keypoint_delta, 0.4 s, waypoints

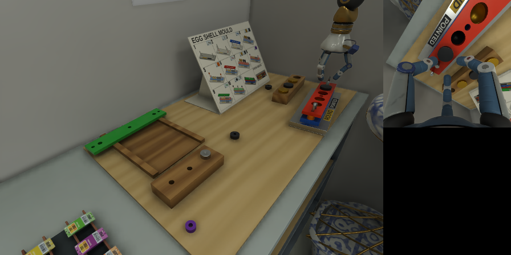R 493 305 781, 0 100 0, -88 -1 48, 44, tips 0 -30 147, 26 15 147, -26 16 147. Base. Camera 425, -3 55 83, 100 5 0

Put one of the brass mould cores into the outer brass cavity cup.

R438516625492501482507501518t500500500i501500500m500500500 B500500500
